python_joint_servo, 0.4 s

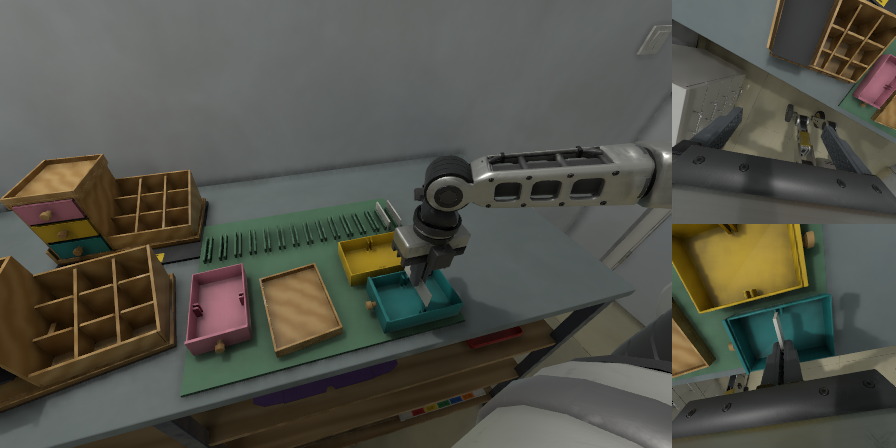R joints 89 83 -107 126 79 -76 59, 317 -335 927, 0 0 -100, -26 -97 0, 3. L joints 104 67 -78 102 101 -113 38, 401 340 1159, 0 0 -100, 0 -100 0, 110. Torso joints 461. Base. Head -30 41. Camera 113 -42 1342, 65 -37 -66, -49 -87 0
right.servo_j([1.554, 1.453, -1.860, 2.204, 1.383, -1.327, 1.035])
right.gripper.move(0.003)
left.servo_j([1.813, 1.163, -1.360, 1.778, 1.766, -1.971, 0.667])
left.gripper.move(0.110)
torso.move(0.461)
base.move(0.000, 0.000, 0.000)
head.move(-0.517, 0.718)

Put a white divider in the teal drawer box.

right.servo_j([1.505, 1.435, -1.885, 2.180, 1.337, -1.268, 1.052])
right.gripper.move(0.000)
